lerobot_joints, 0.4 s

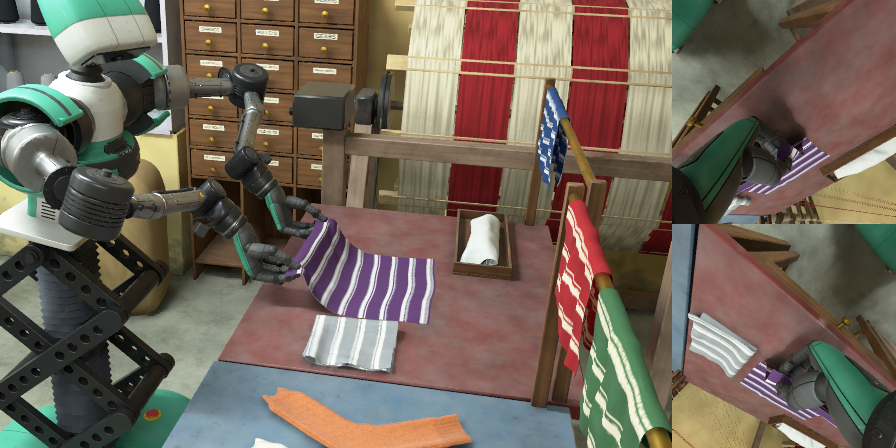R joints 96 45 -109 126 25 -75 -82, 528 -116 878, 100 -1 -10, -10 0 -100, 0, tips 15 43 122, 21 55 125, 4 53 124, -13 51 122, -27 53 110. L joints 99 46 -111 126 28 -72 -83, 535 126 883, 99 0 -11, 11 0 99, 0, tips 15 -43 122, 22 -55 125, 4 -54 124, -13 -51 122, -27 -53 109. Torso joints 210. Base. Camera 817 -1368 1513, -15 91 -39, 98 18 3
{"right_j1.pos": 95.6, "right_j2.pos": 45.0, "right_j3.pos": -109.5, "right_j4.pos": 126.0, "right_j5.pos": 24.8, "right_j6.pos": -75.0, "right_j7.pos": -81.7, "right_grip.pos": 0, "right_thumb_x.pos": 14.8, "right_thumb_y.pos": 42.7, "right_thumb_z.pos": 122.2, "right_index_x.pos": 21.2, "right_index_y.pos": 55.2, "right_index_z.pos": 124.6, "right_middle_x.pos": 3.9, "right_middle_y.pos": 52.7, "right_middle_z.pos": 124.2, "right_ring_x.pos": -12.8, "right_ring_y.pos": 50.7, "right_ring_z.pos": 121.7, "right_little_x.pos": -27.2, "right_little_y.pos": 52.8, "right_little_z.pos": 109.6, "left_j1.pos": 99.3, "left_j2.pos": 46.4, "left_j3.pos": -111.5, "left_j4.pos": 125.8, "left_j5.pos": 28.0, "left_j6.pos": -72.2, "left_j7.pos": -83.1, "left_grip.pos": 0, "left_thumb_x.pos": 15.1, "left_thumb_y.pos": -43.5, "left_thumb_z.pos": 122.2, "left_index_x.pos": 21.6, "left_index_y.pos": -55.2, "left_index_z.pos": 124.7, "left_middle_x.pos": 3.9, "left_middle_y.pos": -54.3, "left_middle_z.pos": 124.4, "left_ring_x.pos": -12.6, "left_ring_y.pos": -51.3, "left_ring_z.pos": 121.9, "left_little_x.pos": -27.4, "left_little_y.pos": -53.0, "left_little_z.pos": 109.4, "t1.pos": 209.9, "forward.pos": 0.0, "left.pos": 0.0, "turn_left.pos": 0.0}

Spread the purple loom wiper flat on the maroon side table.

{"right_j1.pos": 91.1, "right_j2.pos": 44.9, "right_j3.pos": -112.6, "right_j4.pos": 129.2, "right_j5.pos": 17.6, "right_j6.pos": -78.0, "right_j7.pos": -76.9, "right_grip.pos": 0, "right_thumb_x.pos": 15.8, "right_thumb_y.pos": 47.2, "right_thumb_z.pos": 120.7, "right_index_x.pos": 20.5, "right_index_y.pos": 51.4, "right_index_z.pos": 123.6, "right_middle_x.pos": 4.0, "right_middle_y.pos": 51.4, "right_middle_z.pos": 123.6, "right_ring_x.pos": -12.8, "right_ring_y.pos": 50.7, "right_ring_z.pos": 121.7, "right_little_x.pos": -27.2, "right_little_y.pos": 52.8, "right_little_z.pos": 109.7, "left_j1.pos": 94.7, "left_j2.pos": 46.5, "left_j3.pos": -114.5, "left_j4.pos": 129.3, "left_j5.pos": 20.3, "left_j6.pos": -75.1, "left_j7.pos": -77.9, "left_grip.pos": 0, "left_thumb_x.pos": 15.8, "left_thumb_y.pos": -47.7, "left_thumb_z.pos": 120.3, "left_index_x.pos": 20.4, "left_index_y.pos": -51.3, "left_index_z.pos": 123.8, "left_middle_x.pos": 4.0, "left_middle_y.pos": -53.0, "left_middle_z.pos": 123.9, "left_ring_x.pos": -12.6, "left_ring_y.pos": -51.8, "left_ring_z.pos": 121.9, "left_little_x.pos": -27.2, "left_little_y.pos": -53.5, "left_little_z.pos": 109.4, "t1.pos": 210.0, "forward.pos": -0.2, "left.pos": 0.1, "turn_left.pos": 0.0}
